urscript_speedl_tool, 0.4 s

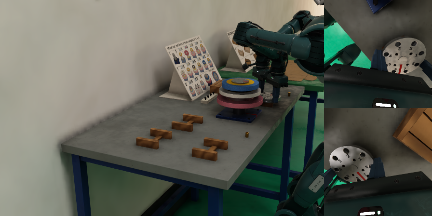R 474 579 1971, -1 100 0, -26 0 97, 0. L 511 579 1839, -1 100 1, -28 -1 96, 0. Base. Camera 620, -1 31 95, 100 3 0

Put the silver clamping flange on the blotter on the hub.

speedl(in_tool([0.015, -0.014, -0.093, 0.00, 0.01, 0.11]), a=5) # right
rq_move(255) # right
speedl(in_tool([0.029, -0.003, -0.093, 0.01, -0.01, 0.12]), a=5) # left
rq_move(252) # left
set_base([0.000, 0.000, 0.000])
